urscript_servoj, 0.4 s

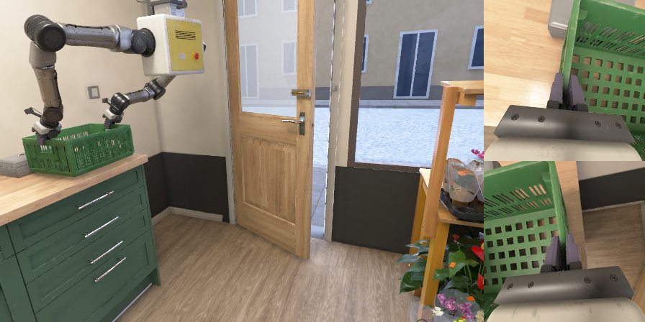R joints 49 -9 -101 89 9 -91 -84, 365 194 1086, 64 10 -76, 14 -99 -1, 10. L joints 5 96 -67 109 -31 -23 -51, 309 580 1089, 63 9 -77, 14 -99 -1, 10. Torso joints 640. Base. Camera -1117 1273 1364, 48 -83 -30, -87 -49 -4
servoj([0.8494, -0.1653, -1.7643, 1.5588, 0.1611, -1.5967, -1.4593]) # right
rq_move(228) # right
servoj([0.0834, 1.6763, -1.1689, 1.9040, -0.5480, -0.3940, -0.8925]) # left
rq_move(228) # left
set_torso([0.640])
set_base([0.000, 0.000, 0.0000])

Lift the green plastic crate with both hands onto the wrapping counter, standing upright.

servoj([0.8414, -0.1703, -1.7691, 1.5398, 0.1598, -1.5901, -1.4579]) # right
rq_move(255) # right
servoj([0.0836, 1.6577, -1.1721, 1.8853, -0.5647, -0.3941, -0.8843]) # left
rq_move(255) # left
